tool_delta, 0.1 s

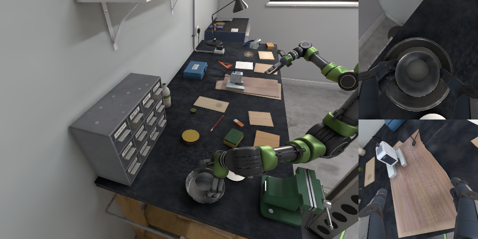R 583 596 1157, -67 73 13, 57 39 72, 126, tips 0 -75 146, 12 74 147, -12 74 147. L 68 648 376, -43 90 -9, -19 0 98, 79, tips 0 49 145, 12 -48 147, -12 -48 147. Camera 697, -3 65 76, 100 5 0

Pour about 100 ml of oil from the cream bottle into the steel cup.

R500500500 L503500494500500500505t500503500i500497500m500497500
